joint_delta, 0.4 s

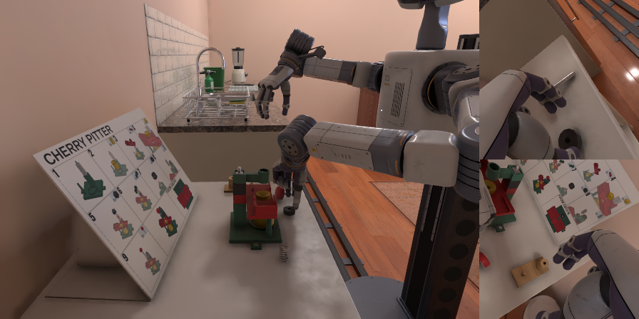R joints 98 31 -78 117 75 -78 52, 478 -2 233, 0 0 -100, 82 58 0, 62, tips 15 8 125, 24 85 126, 6 86 125, -10 40 66, -21 39 59. L joints 69 64 -79 113 106 -60 -49, 442 190 43, 0 -1 -100, -1 100 -1, 51, tips 15 -14 125, 23 -80 126, 6 -80 125, -10 -40 66, -22 -39 59. Torso joints 635. Camera 571 909 402, 2 -94 -33, -100 -1 -1

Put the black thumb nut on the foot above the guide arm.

R500500500500500500500499t500500500i500500500m500500500r500500499l499500500 L483494498475500507472490t501495500i500503499m500503499r500500500l500500499
